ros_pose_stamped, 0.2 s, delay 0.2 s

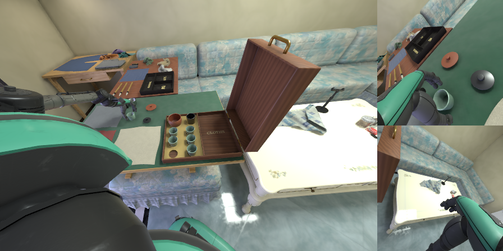R 438 -235 1173, 0 0 -100, 100 0 0, 96, tips 15 -12 123, 21 106 124, 4 106 125, -13 107 122, -28 104 102. L 393 731 803, -1 0 -100, -94 -34 1, 69, tips 15 -5 124, 24 -89 125, 7 -89 125, -10 -40 66, -22 -39 60. Base. Head 35 40. Camera 123 49 1299, 54 44 -71, 57 -82 -7
right_pose: {position: {x: 0.4379, y: -0.2351, z: 1.1734}, orientation: {x: 0.708, y: 0.707, z: 0.000, w: 0.002}}
right_gripper: {position: 0.0960}
right_thumb: {thumb_x: 0.0149, thumb_y: -0.0120, thumb_z: 0.1231}
right_index: {index_x: 0.0211, index_y: 0.1056, index_z: 0.1242}
right_middle: {middle_x: 0.0039, middle_y: 0.1063, middle_z: 0.1253}
right_ring: {ring_x: -0.0126, ring_y: 0.1067, ring_z: 0.1216}
right_little: {little_x: -0.0281, little_y: 0.1044, little_z: 0.1022}
left_pose: {position: {x: 0.3929, y: 0.7309, z: 0.8029}, orientation: {x: 0.818, y: -0.575, z: -0.001, w: 0.003}}
left_gripper: {position: 0.0690}
left_thumb: {thumb_x: 0.0150, thumb_y: -0.0046, thumb_z: 0.1243}
left_index: {index_x: 0.0240, index_y: -0.0886, index_z: 0.1252}
left_middle: {middle_x: 0.0066, middle_y: -0.0886, middle_z: 0.1250}
left_ring: {ring_x: -0.0101, ring_y: -0.0404, ring_z: 0.0658}
left_little: {little_x: -0.0216, little_y: -0.0390, little_z: 0.0596}
base: {forward: 0.0000, left: 0.0000, turn_left: 0.000}
head: {pan: 0.611, tilt: 0.697}

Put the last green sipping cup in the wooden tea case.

right_pose: {position: {x: 0.4379, y: -0.2351, z: 1.1733}, orientation: {x: 0.707, y: 0.707, z: 0.001, w: 0.003}}
left_pose: {position: {x: 0.3931, y: 0.7310, z: 0.8024}, orientation: {x: 0.818, y: -0.575, z: -0.001, w: 0.002}}
left_gripper: {position: 0.0359}
left_thumb: {thumb_x: 0.0151, thumb_y: -0.0223, thumb_z: 0.1244}
left_index: {index_x: 0.0240, index_y: -0.0729, index_z: 0.1252}
left_middle: {middle_x: 0.0066, middle_y: -0.0703, middle_z: 0.1251}
left_little: {little_x: -0.0213, little_y: -0.0390, little_z: 0.0597}
base: {forward: -0.0001, left: 0.0001, turn_left: 0.000}
head: {pan: 0.612, tilt: 0.695}
